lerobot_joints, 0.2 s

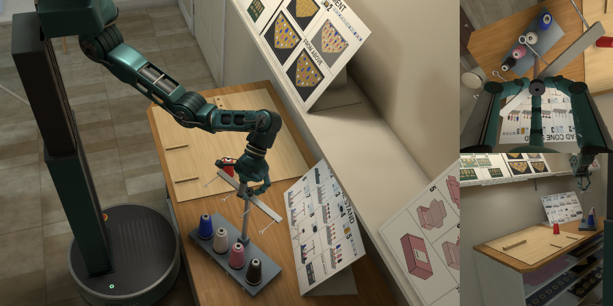R joints 46 63 52 -43 -109 -106, 426 -460 325, 0 0 -100, 73 68 0, 28, tips 0 -21 152, 20 11 152, -20 11 152. Torso joints 770. Base. Camera 90 -1262 1440, 21 64 -74, 96 -28 4
{"j1.pos": 46.0, "j2.pos": 62.6, "j3.pos": 52.2, "j4.pos": -42.7, "j5.pos": -109.2, "j6.pos": -105.6, "grip.pos": 19, "thumb_x.pos": 0.0, "thumb_y.pos": -21.4, "thumb_z.pos": 152.0, "index_x.pos": 19.7, "index_y.pos": 11.4, "index_z.pos": 152.2, "middle_x.pos": -19.6, "middle_y.pos": 11.3, "middle_z.pos": 152.5, "t1.pos": 769.8, "forward.pos": 0.0, "left.pos": 0.0, "turn_left.pos": 0.0}

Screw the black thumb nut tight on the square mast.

{"j1.pos": 46.5, "j2.pos": 56.6, "j3.pos": 65.7, "j4.pos": -37.5, "j5.pos": -102.1, "j6.pos": -126.1, "grip.pos": 21, "thumb_x.pos": 0.0, "thumb_y.pos": -23.4, "thumb_z.pos": 152.0, "index_x.pos": 21.3, "index_y.pos": 12.2, "index_z.pos": 152.2, "middle_x.pos": -20.4, "middle_y.pos": 11.6, "middle_z.pos": 152.4, "t1.pos": 769.8, "forward.pos": 0.1, "left.pos": 0.0, "turn_left.pos": 0.0}
